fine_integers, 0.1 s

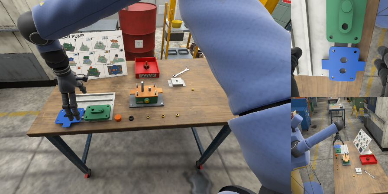R 648 206 97, 0 0 -100, -99 14 0, 152, tips 0 -89 177, 15 87 178, -15 87 178. Base. Head -12 45. Camera 137 -19 586, 69 -15 -71, -21 -98 0
64835,20606,9701,20527,-23737,42,15230,0,-8855,17656,1517,8654,17811,-1517,8694,17816,0,0,0,-2131,7787

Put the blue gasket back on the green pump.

64292,25121,8391,20684,-23700,-55,15197,0,-8844,17662,1517,8726,17809,-1517,8684,17824,-2,1,4,-2125,7785
